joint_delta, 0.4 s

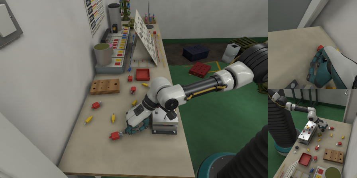R joints 33 10 46 18 -42 -16, 600 -316 5, 2 0 -100, 100 7 2, 7, tips 17 31 106, 18 63 107, 6 43 68, -10 40 61, -21 40 55. Torso joints 443. Base. Camera 701 2 550, -21 -71 -67, -95 32 -4

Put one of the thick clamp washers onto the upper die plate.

R389524818476303587493t500505498i501493497m500500497r500501497l500501498 B500500500
